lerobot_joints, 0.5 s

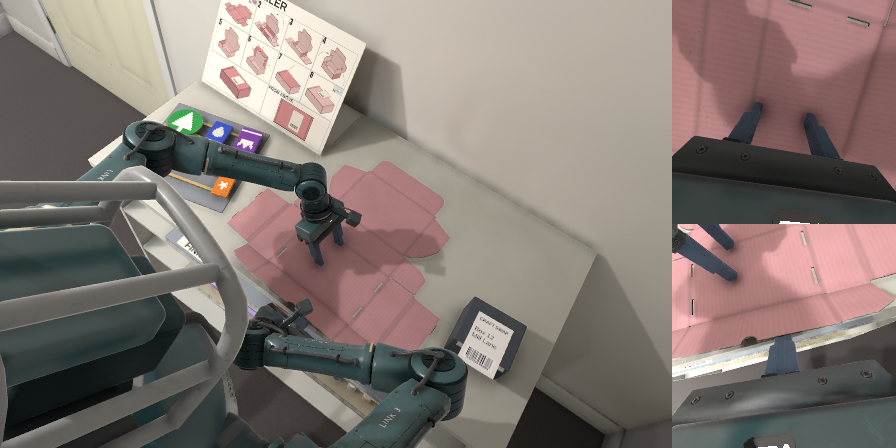R joints 69 13 -115 122 22 -99 120, 341 -20 27, 64 -3 -77, -3 -100 1, 0. L joints 73 24 -94 76 90 -61 -42, 512 49 17, -1 -32 -95, -100 2 0, 59. Torso joints 423. Base. Camera 65 -217 968, 46 26 -85, 62 -78 9
{"right_j1.pos": 68.5, "right_j2.pos": 12.8, "right_j3.pos": -115.0, "right_j4.pos": 122.5, "right_j5.pos": 21.8, "right_j6.pos": -99.2, "right_j7.pos": 120.0, "right_grip.pos": 0, "left_j1.pos": 73.2, "left_j2.pos": 24.1, "left_j3.pos": -94.2, "left_j4.pos": 75.6, "left_j5.pos": 90.4, "left_j6.pos": -61.4, "left_j7.pos": -42.4, "left_grip.pos": 54, "t1.pos": 422.8, "forward.pos": 0.0, "left.pos": 0.0, "turn_left.pos": 0.0}

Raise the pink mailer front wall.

{"right_j1.pos": 72.5, "right_j2.pos": 15.3, "right_j3.pos": -110.1, "right_j4.pos": 121.8, "right_j5.pos": 26.1, "right_j6.pos": -96.6, "right_j7.pos": 114.9, "right_grip.pos": 0, "left_j1.pos": 72.3, "left_j2.pos": 23.7, "left_j3.pos": -94.6, "left_j4.pos": 74.7, "left_j5.pos": 90.2, "left_j6.pos": -60.8, "left_j7.pos": -43.2, "left_grip.pos": 54, "t1.pos": 422.5, "forward.pos": 0.0, "left.pos": 0.0, "turn_left.pos": 0.0}
